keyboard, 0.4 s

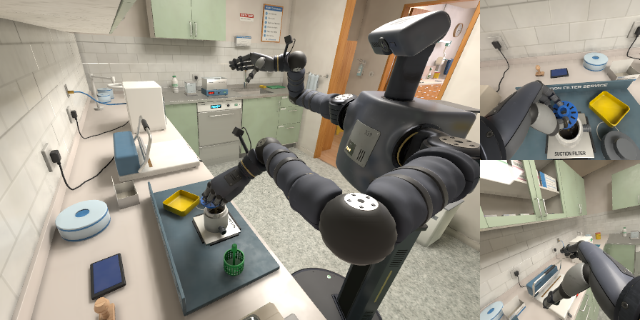R 4 86 926, -79 51 -33, -57 -43 71, 96, tips 15 -12 123, 21 106 124, 4 106 125, -13 107 122, -28 104 102. L -67 402 532, -36 86 36, 71 1 70, 12, tips 15 -27 124, 16 -65 125, 6 -44 70, -10 -40 62, -21 -39 55. Camera 550, 2 46 89, 100 -4 0

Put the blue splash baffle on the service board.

L> a46 f35 s61 q16 x12 middle 0 0 -4 ring 0 -1 -3 little -1 -1 -3
